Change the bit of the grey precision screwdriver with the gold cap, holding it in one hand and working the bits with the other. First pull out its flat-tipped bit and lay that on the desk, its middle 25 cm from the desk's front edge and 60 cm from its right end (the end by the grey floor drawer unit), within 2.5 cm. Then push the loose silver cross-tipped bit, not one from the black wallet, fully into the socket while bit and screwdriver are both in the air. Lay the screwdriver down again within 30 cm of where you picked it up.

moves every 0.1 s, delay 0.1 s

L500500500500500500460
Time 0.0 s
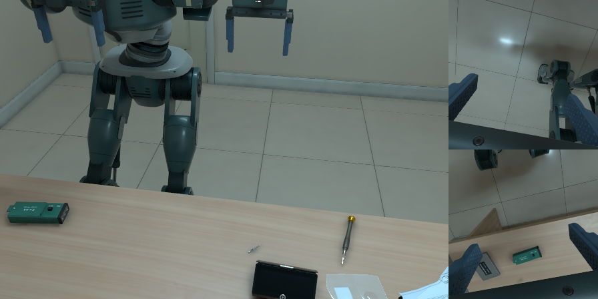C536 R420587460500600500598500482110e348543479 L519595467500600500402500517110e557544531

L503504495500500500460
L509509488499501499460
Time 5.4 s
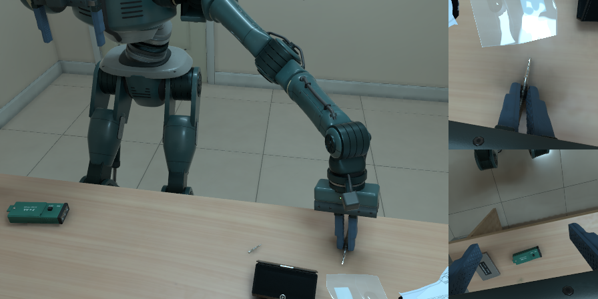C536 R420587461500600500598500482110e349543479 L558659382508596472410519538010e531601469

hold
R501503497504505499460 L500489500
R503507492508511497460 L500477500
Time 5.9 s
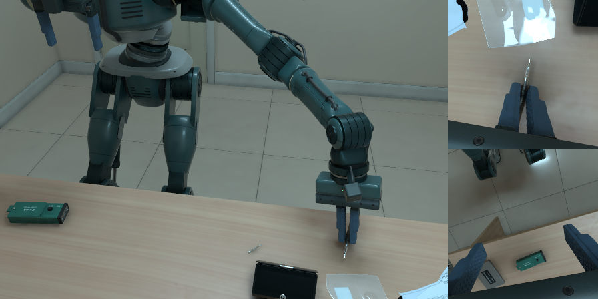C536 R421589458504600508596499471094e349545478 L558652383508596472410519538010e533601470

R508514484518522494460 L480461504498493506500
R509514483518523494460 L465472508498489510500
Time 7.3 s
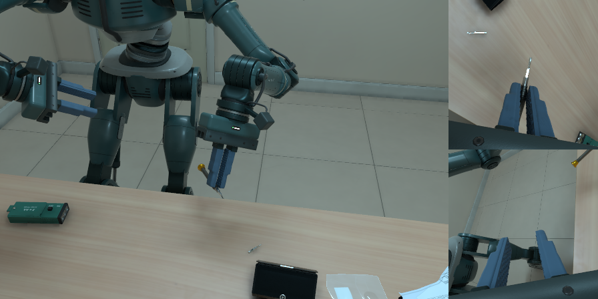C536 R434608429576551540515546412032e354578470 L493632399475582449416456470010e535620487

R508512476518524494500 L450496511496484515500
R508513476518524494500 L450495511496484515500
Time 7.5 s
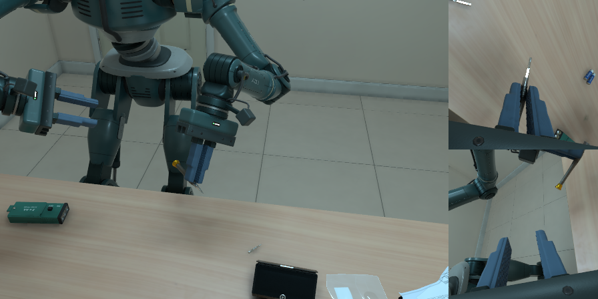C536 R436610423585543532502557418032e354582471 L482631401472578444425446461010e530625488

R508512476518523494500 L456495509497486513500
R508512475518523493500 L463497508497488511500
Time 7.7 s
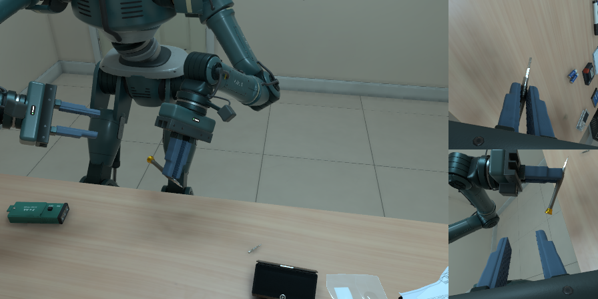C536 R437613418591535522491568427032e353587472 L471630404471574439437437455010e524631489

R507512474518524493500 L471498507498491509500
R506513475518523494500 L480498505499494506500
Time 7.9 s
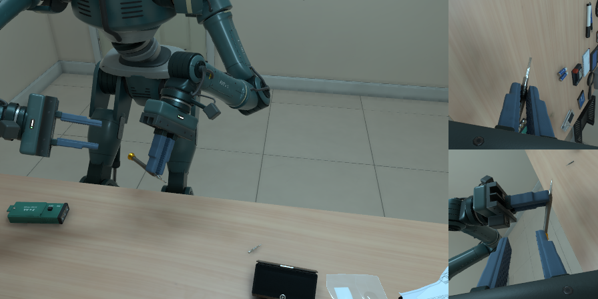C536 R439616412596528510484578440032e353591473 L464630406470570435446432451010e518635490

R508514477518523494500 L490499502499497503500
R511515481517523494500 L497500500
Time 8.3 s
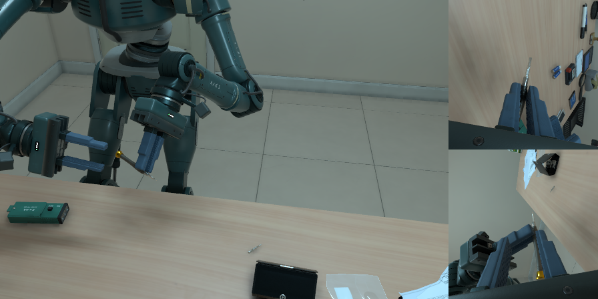C536 R443622403597519483476592469032e351598475 L460629406470568433451429450010e514637490

R521513514
R514507513501502500500
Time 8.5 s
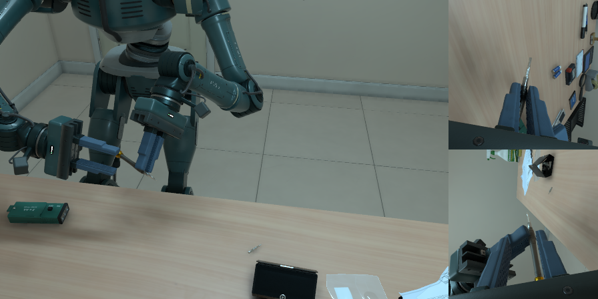C536 R448626406596519478476594475032e351601476 L460629407470568433451429450010e514637490

R507504508
hold
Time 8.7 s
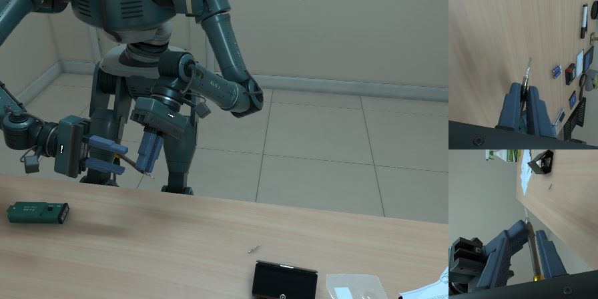C536 R451627409596519477476594476032e351603477 L460629407470568433451429450010e514637490

hold
hold
R502503502
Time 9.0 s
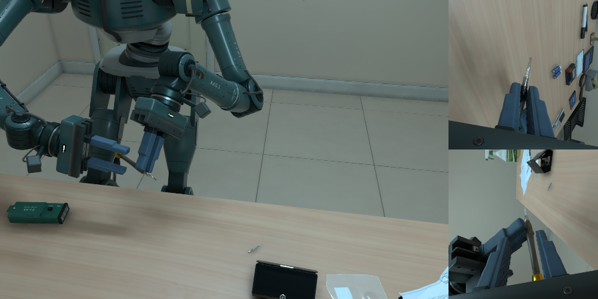C536 R451628409596519477476594476032e351603477 L460629407470568433451429450010e514637490

R505506504
R506507504
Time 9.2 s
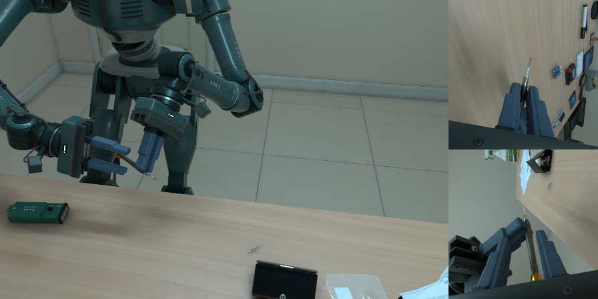C536 R451629409596519477476594476032e351603477 L460629407470568433451429450010e514637490

R505506503
hold
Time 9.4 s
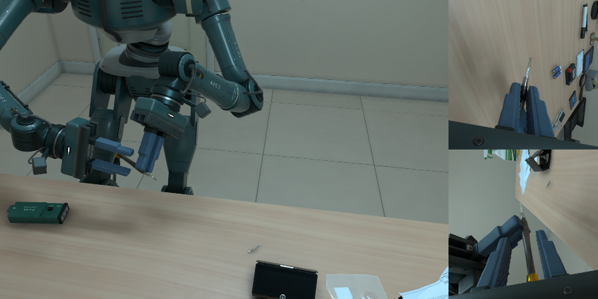C536 R452630410596519477476594476032e352604477 L460629407470568433451429450010e514637490

R501501501
hold
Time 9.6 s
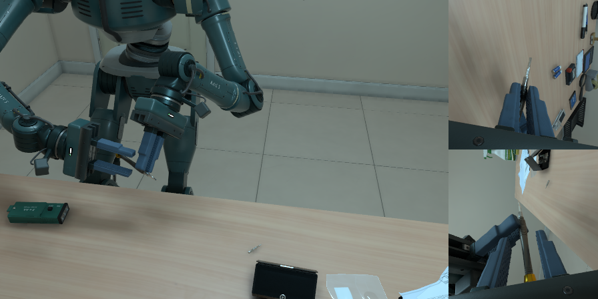C536 R453631410596519477476594476032e352605477 L460629407470568433451429450010e514637490

hold
R500500500500499500468
hold
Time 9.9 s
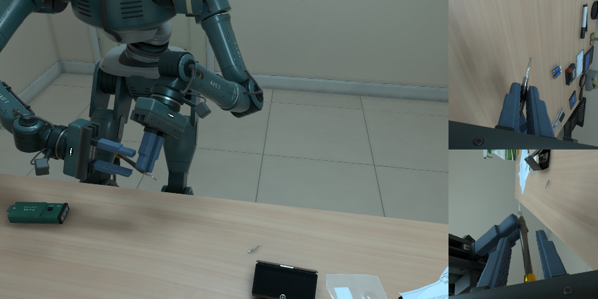C536 R453631410596519477476594476032e352605477 L460629407470568433451429450010e514637490

R500500500500500500500
hold
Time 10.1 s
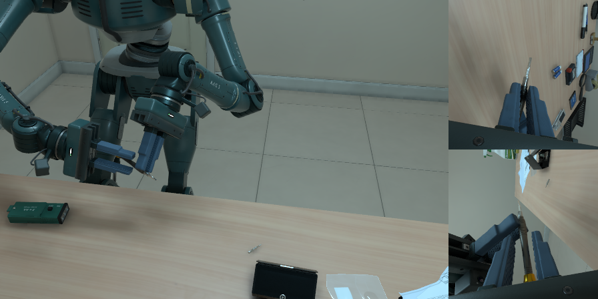C536 R453631410596519478476594476018e352605477 L460629407470568433451429450010e514637490

hold
hold
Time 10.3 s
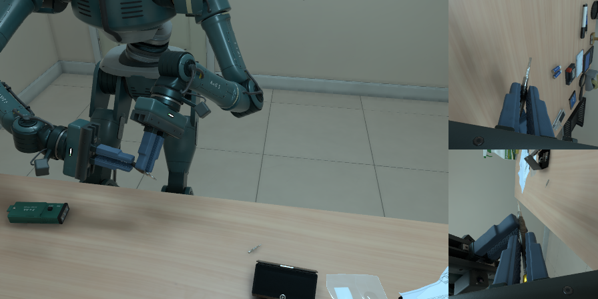C536 R453631410596519478476594476008e352605477 L460629407470568433451429450010e514637490

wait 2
L500500500500500500513
hold
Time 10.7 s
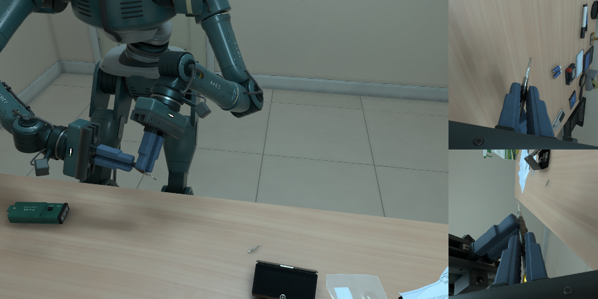C536 R453631410596519478476594476007e352605477 L460629407470568433451429450010e514637490

hold
hold
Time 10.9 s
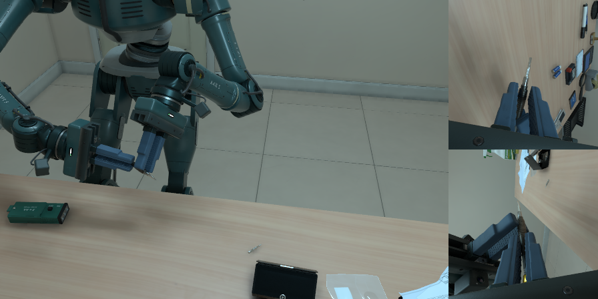C536 R453631410596519478476594476007e352605477 L460629407470568433451429450019e514637490

L507499496498496497500
L519496488493489493500
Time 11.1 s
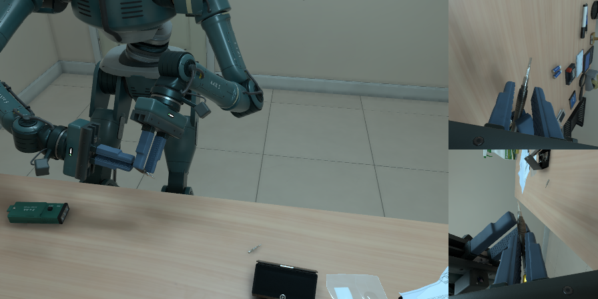C536 R453631410596519478476594476007e352605477 L460629407470568433451429450023e514637490

L520495486492489492500
L510498493496494495500
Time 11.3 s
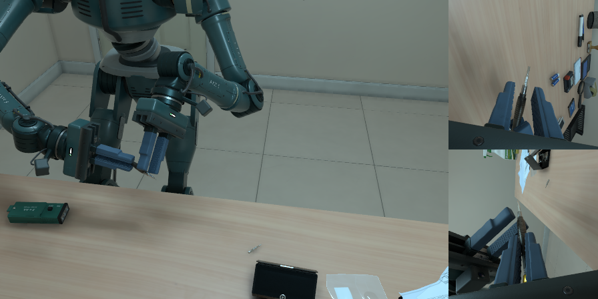C536 R453631410596519478476594476007e352605477 L464628404479566428451429449023e514637490

hold
L500500500
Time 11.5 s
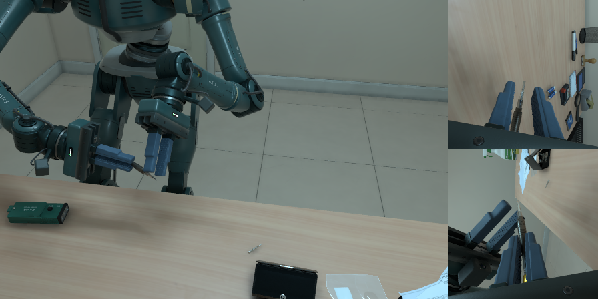C536 R453631410596519478476594476007e352605477 L467628402485564425451429449023e514637490

hold
hold
L499502499
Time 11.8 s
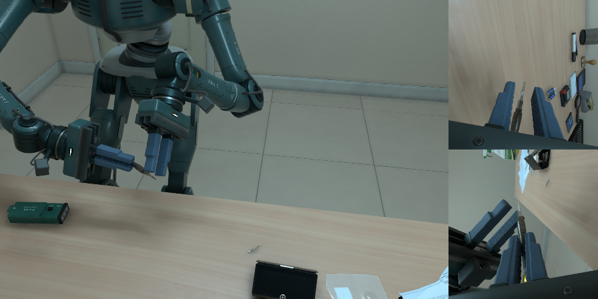C536 R453631410596519478476594476007e352605477 L467628402485564425451429449023e514637490

L498503498
L498503498500501501500
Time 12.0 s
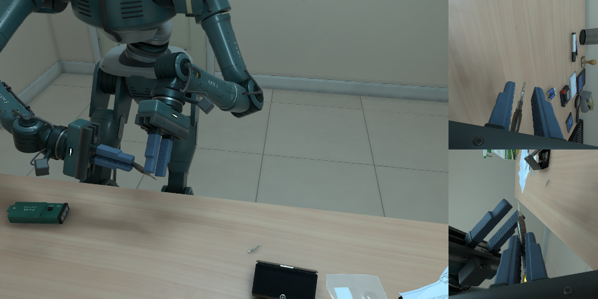C536 R453631410596519478476594476007e352605477 L466628402485564425451429449023e514637490

hold
L500501500
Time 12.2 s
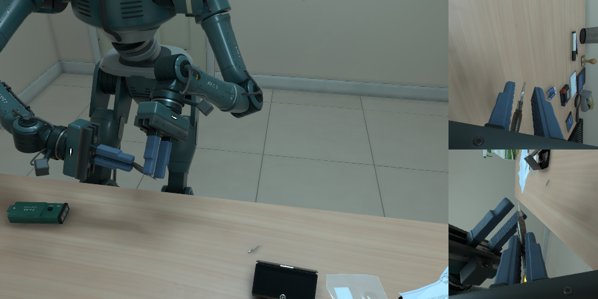C536 R453631410596519478476594476007e352605477 L466629401484564425451429449023e514637490

hold
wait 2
L500500500500500500478
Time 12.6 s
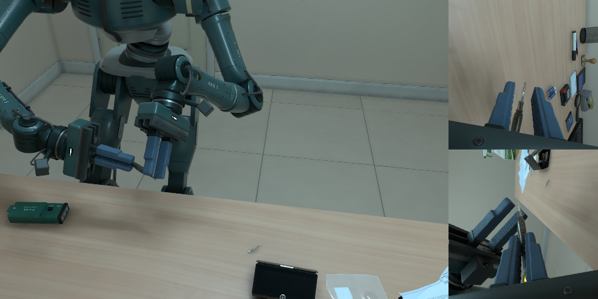C536 R453631410596519478476594476007e352605477 L466629401484564425451429449023e514637490

hold
hold
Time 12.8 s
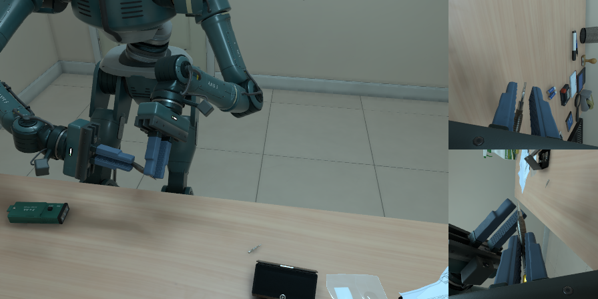C536 R453631410596519478476594476007e352605477 L466629401484564425451429449013e514637490

hold
hold
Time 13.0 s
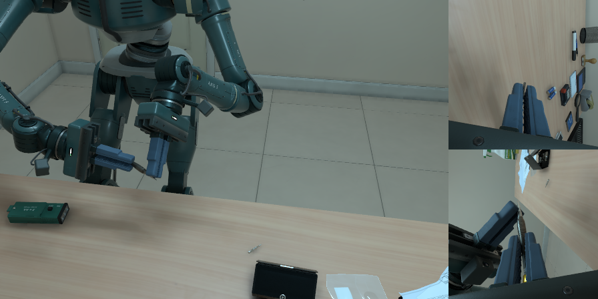C536 R453631411596519478476594476007e352605477 L466629401484564425451429449003e514637490

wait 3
L501500498
L503500496
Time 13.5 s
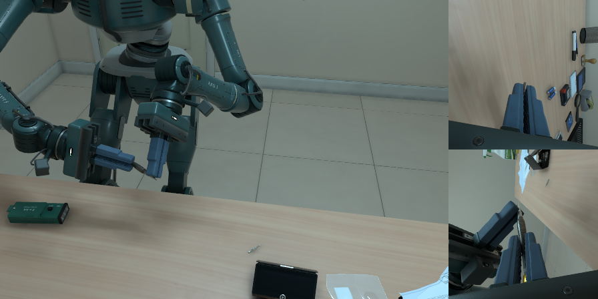C536 R453631411596519478476594476007e352605477 L466629401484564425451429449003e514637490

L507500493
L510500491
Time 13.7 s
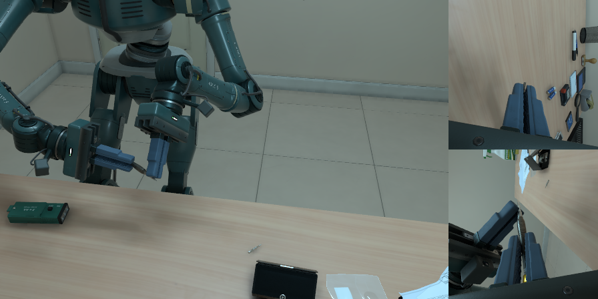C536 R453631410596519477476594476007e352605477 L466629401484564425451429449003e514637490

L513501485501501498500
L513503481502504496500
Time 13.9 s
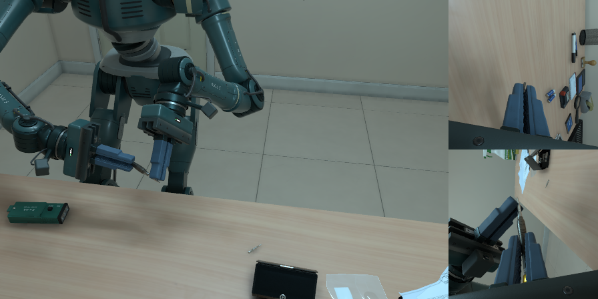C536 R453631410596519478476594476007e352605477 L468629399484564425451429449003e515636490

L508507479502508493500
L502509479503511490500
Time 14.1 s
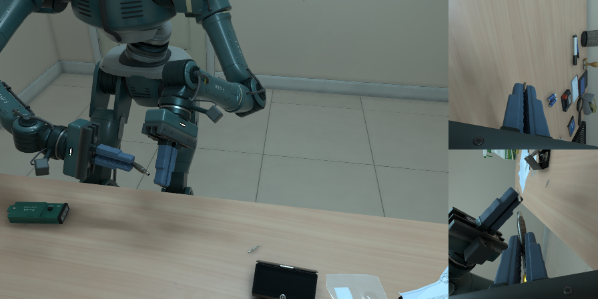C536 R453631410596519478476594476007e352605477 L471630395484566427448431450003e516634487

L497510481504513489500
L496509483504513489500
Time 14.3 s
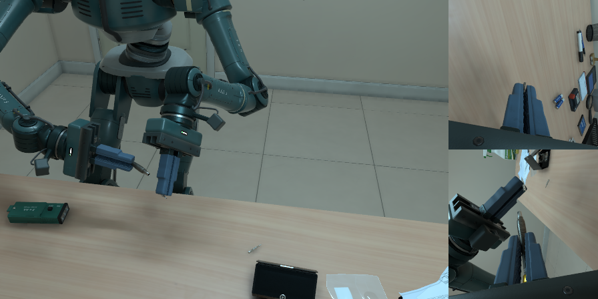C536 R453631410596519478476594476007e352605477 L472632390483569429439437453003e516632484

L496510483504513489500
L496510483504513489500
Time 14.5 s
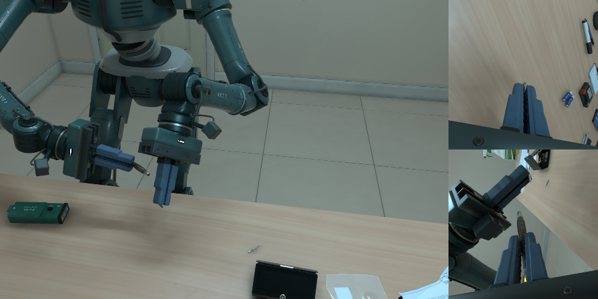C536 R453631410596519478476594476007e352605477 L471634386482572433429444458003e516629480

L496510483504513489500
L496509484504513489500
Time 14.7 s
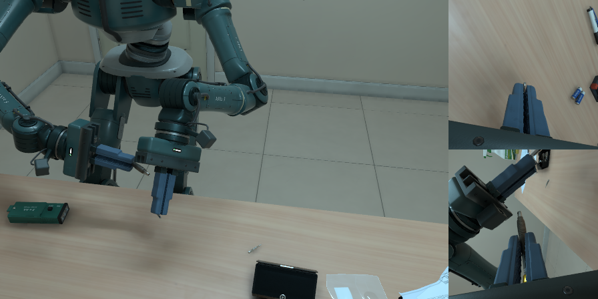C536 R453631410596519478476594476007e352605477 L470636382482576437421451464003e515626476

L496509484504513489500
L496509483503513489500
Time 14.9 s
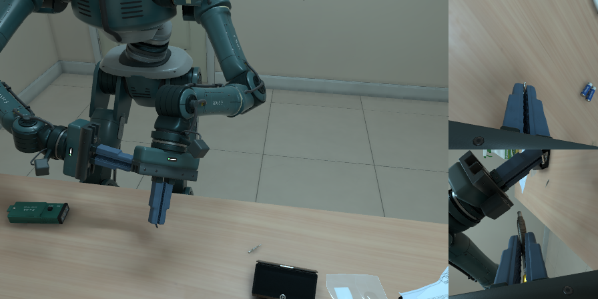C536 R453631410596519478476594476007e352605477 L469638378483579441413459471003e513622472

L496510483504513489500
L497510483504512489500
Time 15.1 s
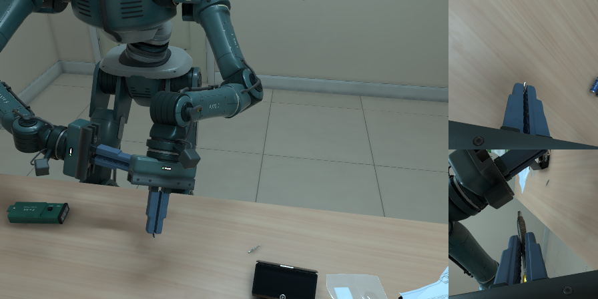C536 R453631410596519478476594476007e352605477 L468640375484582445408468479003e510619468

L497509483504513489500
L497509483504513489500
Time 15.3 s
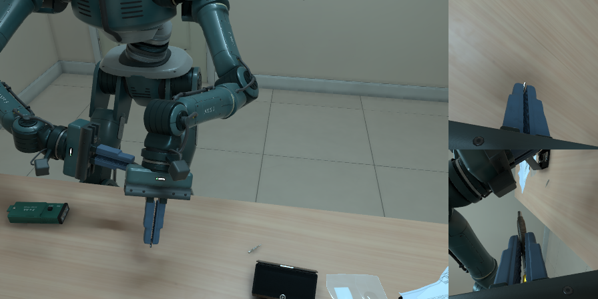C536 R453631410596519478476594476007e352605477 L467643371486585449404476486003e507616464

L497511483503513488500
L497513484503512489500
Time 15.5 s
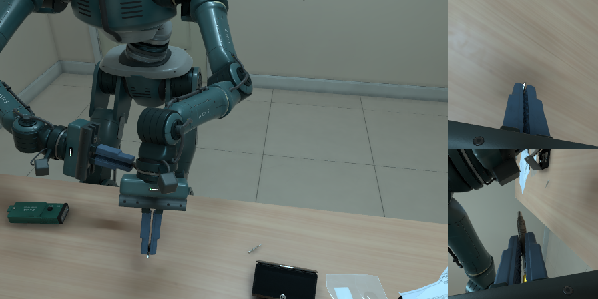C536 R453631410596519478476594476007e352605477 L466645367489587453401485496003e503612461

L498519487503510491500
L498525490502508493500
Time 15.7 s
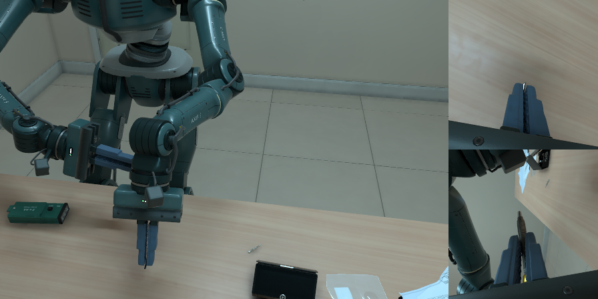C536 R453631410596519478476594476007e352605477 L465648363492589456400493505003e497608457

L499525495501504496500
L500518498
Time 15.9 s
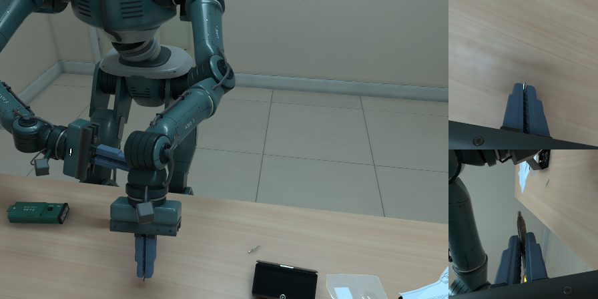C536 R453631410596519478476594476007e352605477 L465653361494590458401499511003e492605456

L501510500
hold
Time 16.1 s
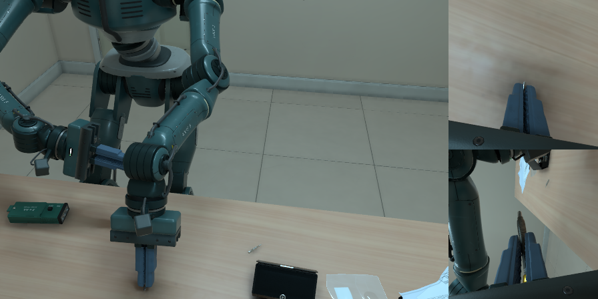C536 R453631410596519478476594476007e352605477 L465657361495591458401500512003e490605455

hold
hold
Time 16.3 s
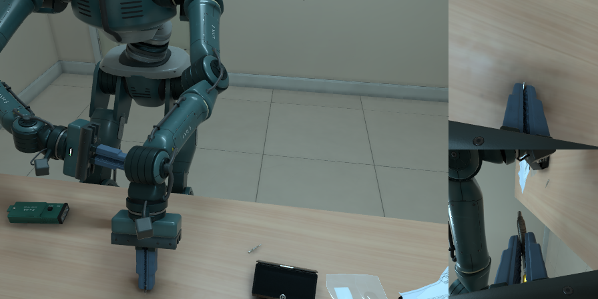C536 R453631410596519478476594476007e352605477 L465658361495591458401500512003e490606456

L500500500
L500502500
L499504500
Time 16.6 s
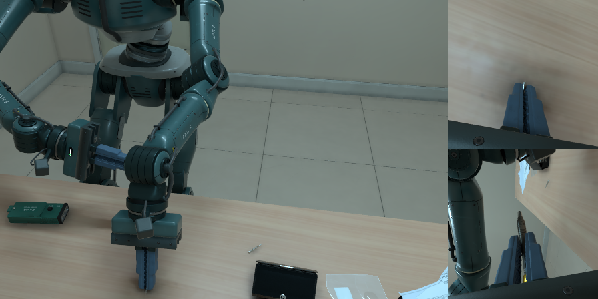C536 R453631410596519478476594476007e352605477 L465658361495591458401500512003e490606456

L499506500
L500506500
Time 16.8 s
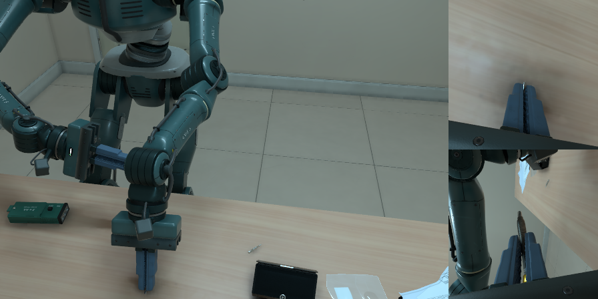C536 R453631410596519478476594476007e352605477 L465659361495591458401500512003e490606456

L500500500
hold
